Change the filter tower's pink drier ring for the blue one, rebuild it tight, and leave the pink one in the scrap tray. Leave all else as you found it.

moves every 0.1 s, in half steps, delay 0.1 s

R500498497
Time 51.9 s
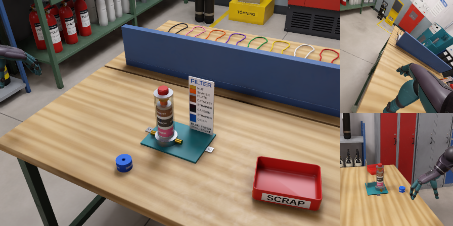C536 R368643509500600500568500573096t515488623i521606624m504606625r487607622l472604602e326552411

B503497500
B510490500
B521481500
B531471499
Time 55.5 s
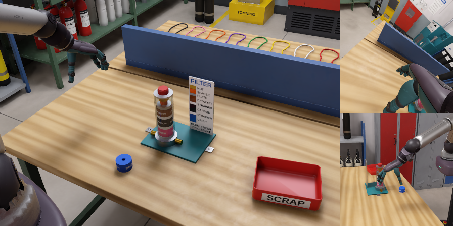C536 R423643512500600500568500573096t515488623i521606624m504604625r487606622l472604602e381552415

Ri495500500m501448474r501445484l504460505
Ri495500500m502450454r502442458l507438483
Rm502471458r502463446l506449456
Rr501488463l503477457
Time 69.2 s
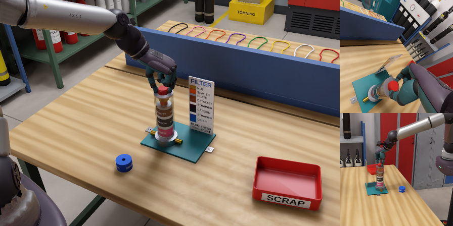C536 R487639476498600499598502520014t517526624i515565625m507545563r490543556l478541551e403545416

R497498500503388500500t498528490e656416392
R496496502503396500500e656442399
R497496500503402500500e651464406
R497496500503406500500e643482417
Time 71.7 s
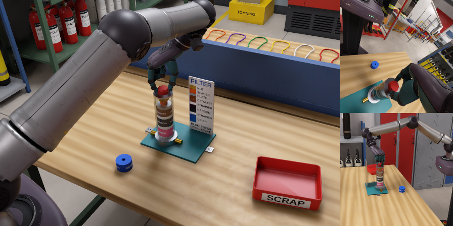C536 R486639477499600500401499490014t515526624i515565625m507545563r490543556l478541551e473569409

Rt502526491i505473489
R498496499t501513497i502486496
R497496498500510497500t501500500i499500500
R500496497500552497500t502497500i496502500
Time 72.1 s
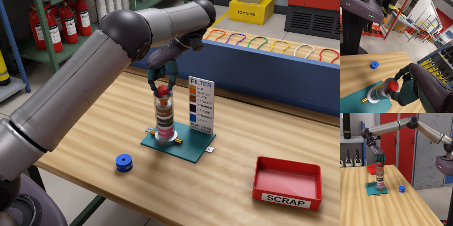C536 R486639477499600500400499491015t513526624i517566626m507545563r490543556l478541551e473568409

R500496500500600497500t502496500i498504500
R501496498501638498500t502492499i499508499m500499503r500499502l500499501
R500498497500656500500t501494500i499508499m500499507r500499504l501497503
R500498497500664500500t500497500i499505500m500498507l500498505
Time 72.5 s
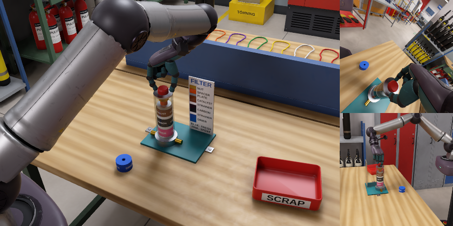C536 R487639477500600500412500548026t515518624i515574625m507544566r490542558l478540552e472555396

R500500497500668500500i500501500m499500506r500499506
R501500496500670500500t500501500i500499500m499500505l500500502e387394455
R500500493501666498500r500499504l501500502
R500500493501648498500m500500502
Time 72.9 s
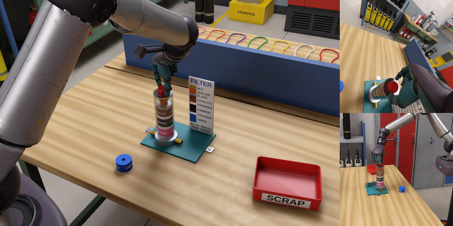C536 R487639477499600498482502598026t515518624i515575625m506543573r490541564l479539557e457539388

R500498493502626497500r500500502l500500502
R501498496504610498500l500500502
R500496497502600497500r500500501e364486559
R498496499501594498500
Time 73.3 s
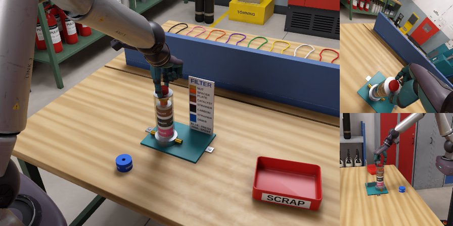C536 R487639476499600499544502590026t515518624i515575625m506543574r490541566l479539559e437533395

R497496500501592498500e358516574
R499496502501592498500e356532580
R499498502500602497500
R500496500498614496500
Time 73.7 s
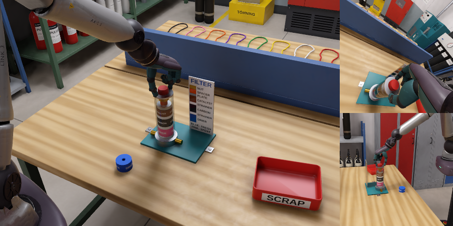C536 R487640475497600500582502558026t515518624i515575625m506543574r490541566l479539559e416536406

R499494502498628496500
R496492502498644496500e383624608
R495492504499656494500e434632605
R492496504498662496500
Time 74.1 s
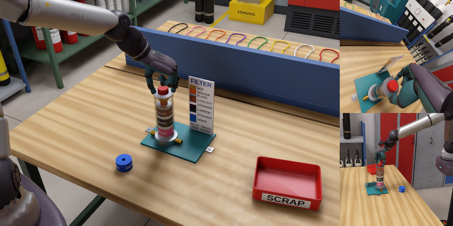C536 R487639475498600501599503489026t515518624i515575625m506543574r490541566l479539559e397553423

R493500503495666497500
R493502503496668499500
R494502501496648499500t500509500i500491500
R494502498494600501500t500512500i500488500
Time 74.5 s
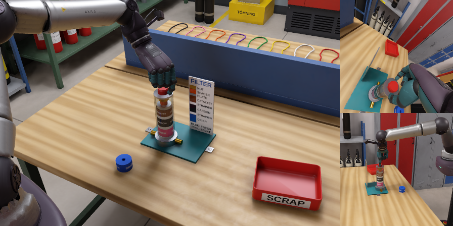C536 R486638476500600502556501417023t515520624i515573625m506543574r490541566l479539559e406571437

R495502497496552502500t500511500i500488500
Rt500503500i500498500
R497502498499486502500t501507498i501492498m500500499r500500499l500500499
R500502497500436500500t502510497i502490497m500500497r500500497l501500497
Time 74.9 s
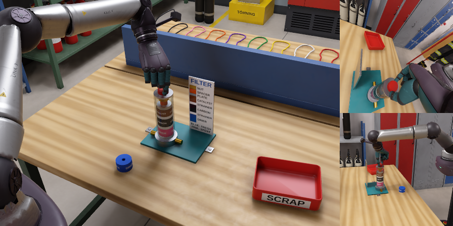C536 R486639476500600500537500407015t515525625i515567626m506543574r490541566l479539559e411575439

R501500498500388500500t501508498i501492498
R502498497500354500500t500510498i501490498m500500497r500500497l501501497
R502498497500340500500t500512498i501488497m500500497r500500497l501500498
R502500497501334498500t501514497i502485496m500500497l500500498
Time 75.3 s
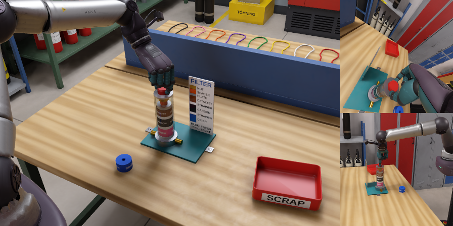C536 R486639476498600500586502449015t515526624i515567626m506543570r490540562l479539555e399562431

R501500498501338498500t502516496i503484495m500500497r500500497l500500498
R500500500501348498500t502519495i503482495m500500497l500500498
R500500500502360497500t501521494i503481494m500500497r499500497l500501498
R499500502502374497500i503480493m500500497
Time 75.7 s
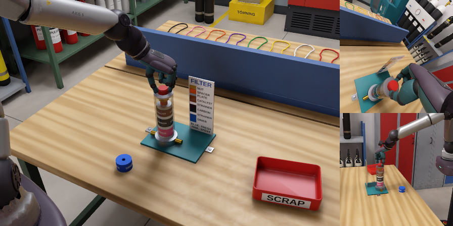C536 R487639476498600499596502529013t516527624i515566625m506543566r490540559l479540553e405543414

R499500502504388498500r500501498l500501499e641428403
R499498502504400498500t500520494m500501498l500501499
R499498502503406500500t500519494e642470416
R499498502503408500500m500501499r500501499l500501499e639486419
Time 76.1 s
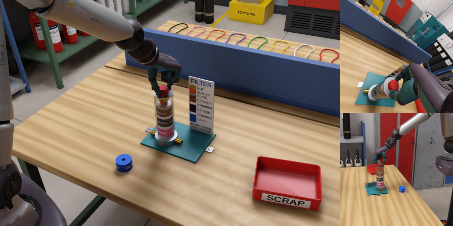C536 R487639476499600499565501576013t515528624i515567625m506544563r490541557l478541551e427533400

R499498502502406501500
R498498503502404501500e635516433
R498498503503388502500r499501499
R497498505502368504500e642554460
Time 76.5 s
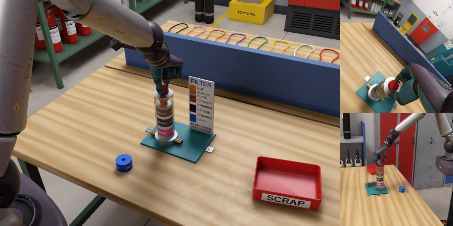C536 R487639476501600498519502598013t514528624i515567625m506545563r490542556l478542551e447534390

R497496505504350505500
R496496502504340505500
R496496502504334505500
R496496499502334504500
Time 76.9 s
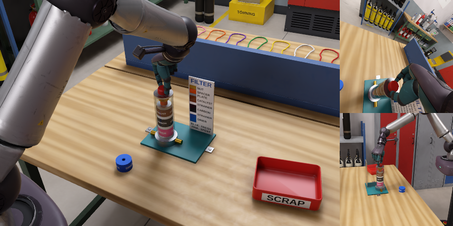C536 R487639477501600500442501581014t513526624i515565625m506545563r490543556l478542551e467546389

R496496499499334504500
R497496498498334503500
R498496496498364503500
R498496496498412503500
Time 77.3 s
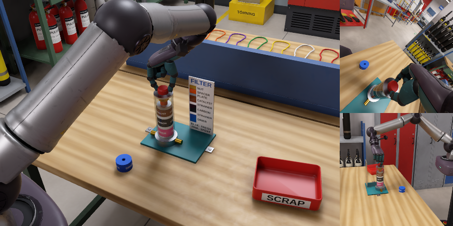C536 R486639477501600501400501508014t515526624i515565625m506545563r490543556l478542551e475564403

hold
Rt502522493i503482494
hold
Rt502516496i502487496
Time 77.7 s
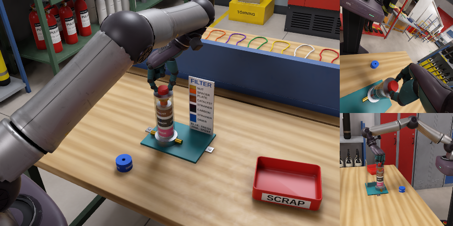C536 R486639477500600500401500489014t514526624i515565625m506545563r490543556l478542551e474569408

Rt501512497i501489497
R497496498500502500500t501506499i501495499
R497498498500504500500t501500500i501500500
R498498499500534500500t500498500i500502500
R498498499500580500500t500496500i500504500e500440441
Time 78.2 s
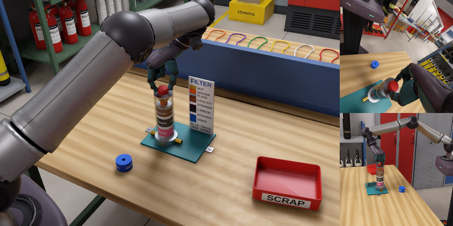C536 R486639477500600500400500491017t514525624i515567626m506545563r490543556l478542551e475568407

R501498498500624500500t501494500i500507500m500499503r500499502l500499502
R502498497500652500500t501494500m500499507r500499504l500499503
R502498497500664500500t501497500i500504500m500498507r501497505l501497504
R502500494500668500500m500500506r500499506l501499505
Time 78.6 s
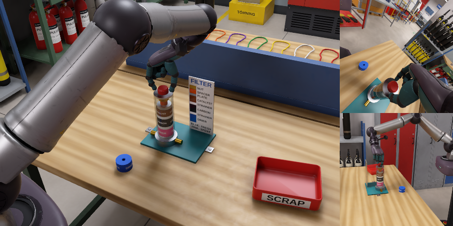C536 R486639477500600500413500549025t515518624i515574625m506543568r490541559l478541553e472553393

R502500494500670500500m500500505
R503500492500670500500r500501503l500500503
R502500494501656498500r500500502
R502498494504636498500r500500502l500500502
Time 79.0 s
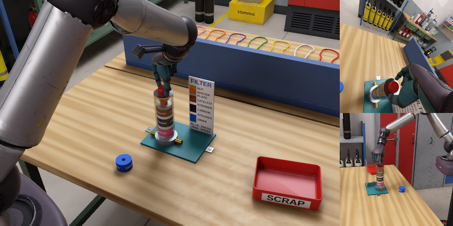C536 R486639477499600498484502599026t515518624i515575625m506543574r490541564l478539558e455538387

R502498497504616498500
R502496497502604497500e361476559
R501496498501596498500
R500494500502594497500e354506576
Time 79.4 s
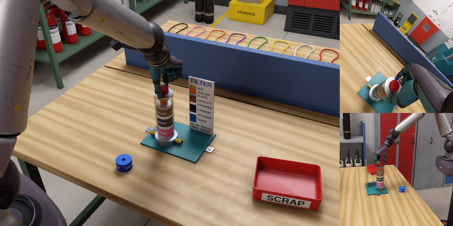C536 R487640476498600499545502589026t515518624i515576626m506543574r490541566l478539559e435533395

R500496500502592497500e355522579
R500496500500596497500
R500496500498608496500i499498500
R500494500498622496500
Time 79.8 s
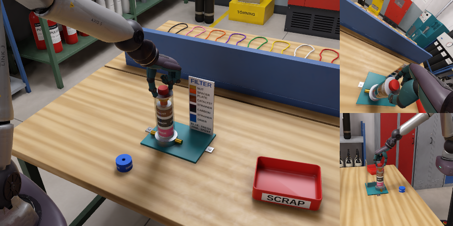C536 R487640476498600500582502557026t515518624i515576626m506543574r490541566l478539559e413538409

R497492500498638496500e371614608
R496492502499652494500i500499500e417624605
R496494502498660496500i501500500e468630605
R496498502498666496500
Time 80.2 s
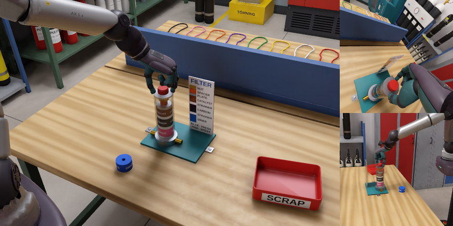C536 R487639475498600501599502487026t515518624i515574626m506543574r490541566l478539559e397555425

R496500502497666498500
R494502501496662499500t500505500i500495500
R496504499496620502500t500512500i500488500
Rt500512500i500488500
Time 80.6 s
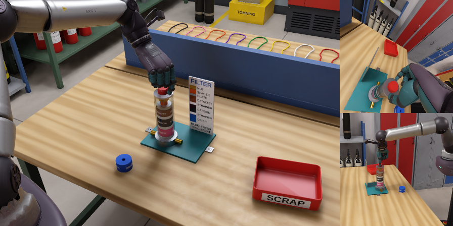C536 R486638476501600501554501416022t515521624i515572626m506543574r490541566l478539559e408572437

Rt500511500i500494500
R497502498499502502500t501505499i500493498
R500502497499456502500t502513496i502486495m500500497r500500497l501500498
R501502498500406500500t503520493i503479492
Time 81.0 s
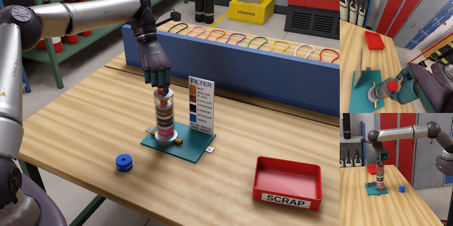C536 R486639476500600500538500407015t514525625i515567626m506543574r490541566l478539559e411573438

R501500498500366500500i503481493m500500497r500500497l501500497
R501498498500344500500t502521494i503479494m500500497r500500497
R503498500500336500500m500500497l501500498
R503500500501334498500i504479493m500500497r500500497l500500498
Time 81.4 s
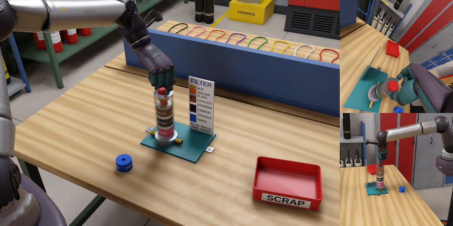C536 R486639476499600500587501451014t515526624i515566625m507543569r490541562l479540556e398559428

R502500501501344498500
R500502500502354497500m500500497r500501497l500500498
R499502502502368497500
R498500503504384498500m500500497r500501498l500501498e639424399
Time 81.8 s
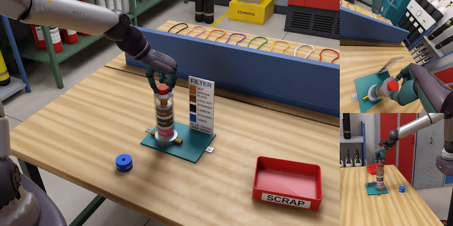C536 R487639476498600499595502531013t515526624i516565625m507543566r490541559l479540554e409540412

R496500502503398500500e640446408
R498500503503408500500m500501498r500501498e637466415
R496500502501410498500t502519494l500501499e639482419
R498500503502408501500e635496426
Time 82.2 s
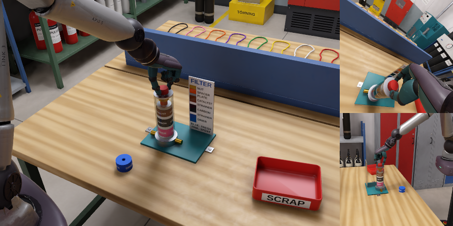C536 R487639476499600499565501576013t515527624i516566625m507544563r490542557l478541552e430533398

R496500502502406501500
R496500502502402501500
R495500504502384504500e636540451
R495498504502362504500
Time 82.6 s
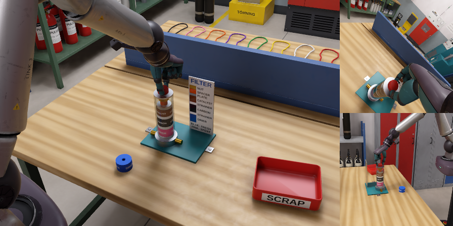C536 R487639476501600499520501598013t514528624i516567626m507544563r490542556l478541551e449535388

R495498504501344506500
R494498501501336506500
R494498501501334506500t505520494m500501500r499501500
R494498498501334506500
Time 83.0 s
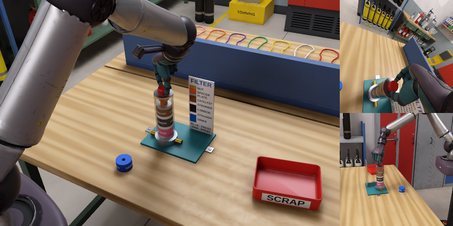C536 R487639477502600499443501582014t513526624i516565625m507544563r490542556l478541551e468548390

R495498497499334504500
R495498494498342503500
R496498495498384503500
R497498493496432502500
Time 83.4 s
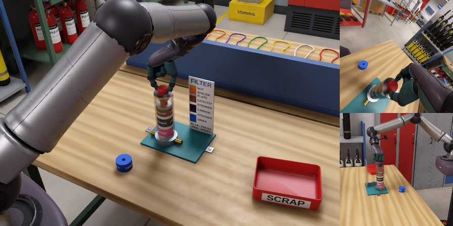C536 R486639478501600501400501510015t515525624i516565625m507545563r490543556l478541551e475566404

R499498494i502481494
hold
hold
hold
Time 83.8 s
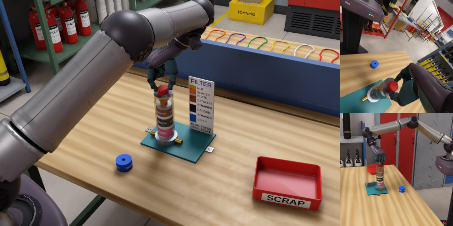C536 R486639477500600501401500489015t515526624i515565625m507545563r490543556l478541551e474569407

R499500494499502502500t503517496i502485496
R501500496499512502500t501506499i501495499
R501500496499552502500t500499500i500501500
R501500498499600502500t500497500i500503500e499428428
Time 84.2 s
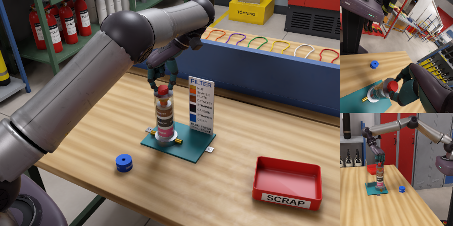C536 R486639477500600501400500495017t514524624i515566626m507545563r490543556l478541551e475568406

R502500497499640502500t501495500i500505500
R502498497499660502500t501493500i500509500m500498503r500499502l500499501
R503498495499668502500t501496500i500507500m500500506r500498506l501498505
R503500495499670502500m500500506r500499504l501499504
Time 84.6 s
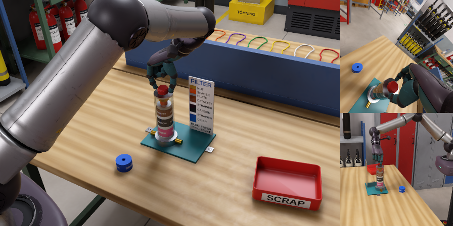C536 R486639477500600500424500565027t515518624i515574626m507544566r490542559l478540553e471551392

R503500492500670500500t500501500m500500506
R503500492500668500500m500499505r500500502l500500502
R503500492501650498500m500499504
R505498493503628500500r500500502
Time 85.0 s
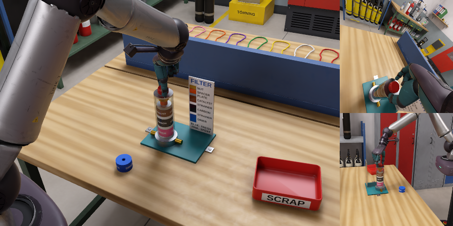C536 R486639477499600498501502600026t515519624i515575626m507544573r490541562l478540557e453537388

R503496495504612498500r500500502l501500502
R504496498503602500500r500500502e360484564
R500496500503598500500i500499500r500500502e356498573
R502494501501594498500l500500501e357514576
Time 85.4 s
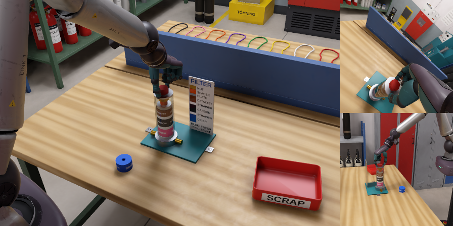C536 R486640476498600499554502584026t515519624i515575626m507543574r490541565l479540559e433533397

R502494501501594498500r500499501e359528580
R503496500500602497500
R503494500500616497500r500499501e348574599
R500494500499630494500i500498499
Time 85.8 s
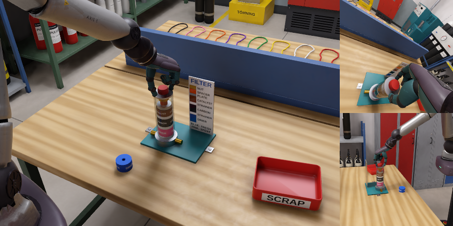C536 R487640475497600500589503545026t515519624i515576626m507543574r490540566l478539559e412538410

R499492502499646494500
R498492503499656494500
R495494504498664496500i500501500
R493498503497666498500
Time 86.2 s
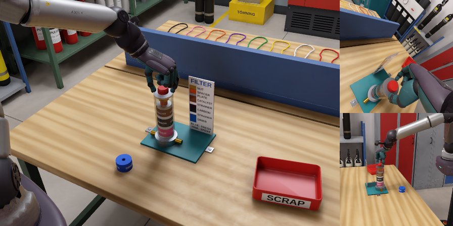C536 R487638476499600501595501468025t515519624i515574625m507543574r490540566l478539559e397557426

R493502503498668499500
R494504501497650500500t500509500i500492500
R496504499497602500500t500512500i500489500
Rt500512500i500489500
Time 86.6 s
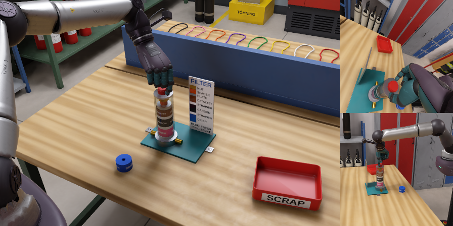C536 R486639476500600501544501410017t515525625i515569625m507543574r490540566l478539559e409573438

Rt500501499i500496500
R500502497499486502500t501508497i501493498m500500499r500500498l501500499
R501502498499436502500t502516495i502487496m500500497r500500497l501500497
R501500498500388500500t503521494i503484494
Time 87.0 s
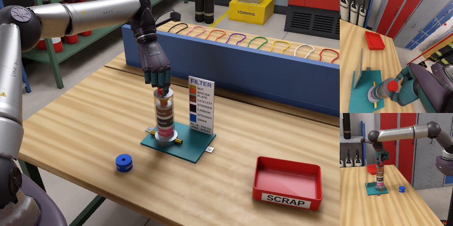C536 R486639476500600500544500410014t515526624i515566625m507543573r490540564l479539558e410573438

R502498497500356500500t502519495m500500497r500500497l501500497
R502498497500340500500t502515496i502487496m500500497r500500497
R504498498500334500500t501512498i501490498m500500497l500500498
R503498500501338498500t501514496i501488497m500500497r500500497l500500498
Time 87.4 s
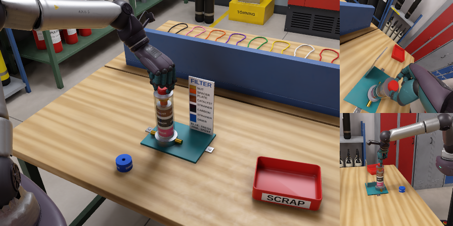C536 R486639476498600500595502469014t515526624i515566625m507544569r490540561l479540555e398557426

R502500501501348498500t501517496i502486497m500500497l500500498
R500502500502360497500t501519494i503484495m500500497r500501497l500501498
R499500502504374498500t500520494i503482494m500500497l500501498
R499500502504390498500r500501498e642430402
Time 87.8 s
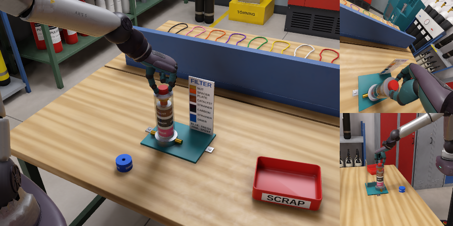C536 R487639476499600499590502544012t516528624i515567625m507544565r490541558l478540552e411539410

R500498503503402500500t500518495m500501498r500501499l500501499e642454409
R500498503503408500500r500501499l500501499e639472416
R500498503502410501500e640488422
R500498503502408501500e635500429
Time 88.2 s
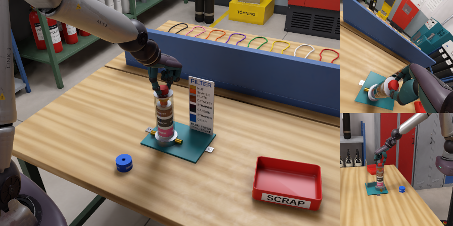C536 R487639476500600499556501583013t516529624i515568625m507545563r490541557l478542551e432533397

R499498504502406501500t500517495r499501499
R498498503503396502500
R497498505502376504500e640550456
R497498505504356505500
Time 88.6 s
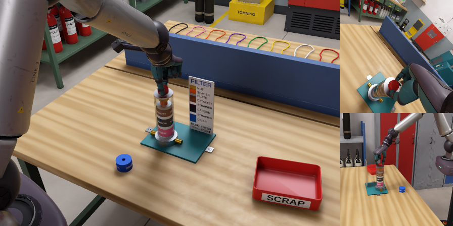C536 R487639476501600498505502600013t514529624i515567625m507545563r490542556l478542551e452536388

R497496505504342505500
R496496502503336507500
R497496500501334506500t504519495r500501500
R496498499499332504500
